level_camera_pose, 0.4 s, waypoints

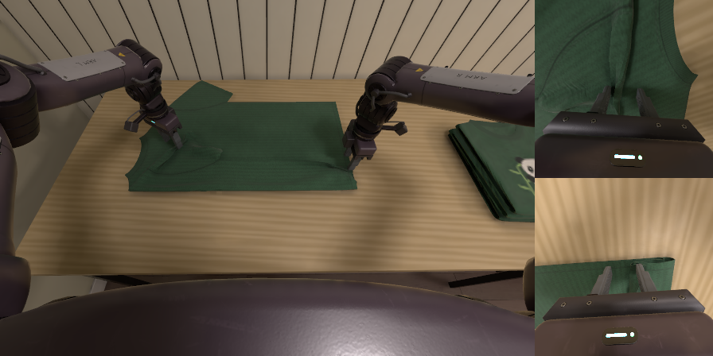R 258 569 419, 0 100 0, 1 0 -100, 44. L -314 568 495, 0 100 0, -85 0 53, 46. Base. Head 0 58. Camera 602, 0 85 53, 100 0 0
R565642355500600500501500400044 L421642374500600500415500553046 B500500500 E500500

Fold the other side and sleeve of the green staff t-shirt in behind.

R565622361500600500501500400047 L420623375500600500413500550046 E499500
